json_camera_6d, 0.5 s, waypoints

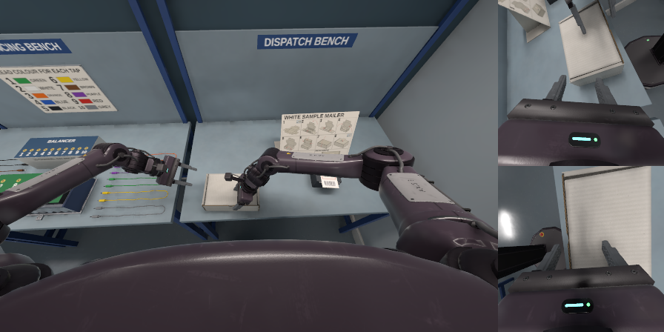R -57 141 726, -42 53 74, -1 -82 58, 80. L -246 45 706, 70 28 65, -27 96 -12, 56. Base. Camera 790, 0 -53 -85
{"right": {"position": [-0.057, 0.141, 0.726], "rotation": [-0.906, -0.238, -0.351, -0.009, -0.817, 0.576], "gripper": 0.080}, "left": {"position": [-0.246, 0.045, 0.706], "rotation": [0.658, 0.096, -0.747, -0.272, 0.955, -0.117], "gripper": 0.056}, "base": [0.000, 0.000, 0.000]}

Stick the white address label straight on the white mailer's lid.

{"right": {"position": [0.001, 0.128, 0.706], "rotation": [-0.892, -0.212, -0.399, -0.017, -0.867, 0.498], "gripper": 0.040}, "left": {"position": [-0.246, 0.045, 0.706], "rotation": [0.658, 0.096, -0.747, -0.273, 0.955, -0.117], "gripper": 0.056}, "base": [0.000, 0.000, 0.000]}
